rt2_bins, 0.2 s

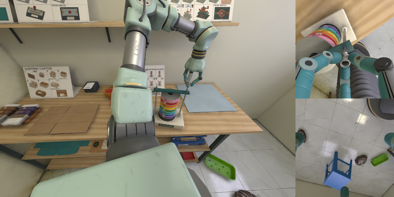R 281 -518 320, 1 0 -100, 42 91 0, 140, tips 0 -79 146, 67 39 146, -68 39 147. L 410 477 339, 0 0 -100, 93 -37 0, 13, tips 0 15 146, 13 -7 146, -12 -7 146. Base. Head 74 41. Camera 48 81 647, 21 73 -66, 96 -28 0

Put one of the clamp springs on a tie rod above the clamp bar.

0 128 128 128 128 128 128 5 128 128 128 128 128 128 128 128 128 128 128 125 128 128 128 254 128 128 128 128 128 128 128 128 128 128 128 128 128 128
